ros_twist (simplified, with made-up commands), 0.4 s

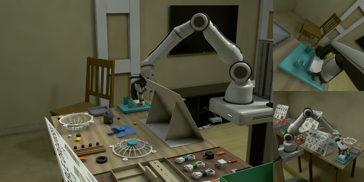R 518 -460 63, -6 -2 -100, 9 -100 2, 75, tips 22 19 177, 33 115 178, 9 115 178, -15 61 79, -31 60 72. Base. Camera 1102 1332 631, -29 -92 -26, -95 31 -1

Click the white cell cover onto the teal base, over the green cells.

twist: {linear: {x: 0.001, y: 0.000, z: -0.012}, angular: {x: 0.00, y: 0.00, z: 0.00}}
gripper: {position: 0.060}
thumb: {thumb_x: 0.000, thumb_y: 0.000, thumb_z: 0.000}
index: {index_x: 0.000, index_y: 0.000, index_z: 0.000}
middle: {middle_x: 0.000, middle_y: 0.000, middle_z: 0.000}
ring: {ring_x: 0.000, ring_y: 0.000, ring_z: 0.000}
little: {little_x: 0.000, little_y: 0.000, little_z: 0.000}
cmd_vel: {linear: {x: 0.000, y: 0.000}, angular: {z: 0.000}}
